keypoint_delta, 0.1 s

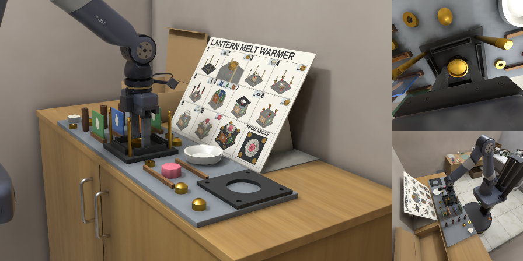R -134 370 1161, 0 100 0, 55 0 -83, 47. Base. Camera 414, 0 29 96, 100 -1 0

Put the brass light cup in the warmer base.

R500503500494499508506499490 B500500500
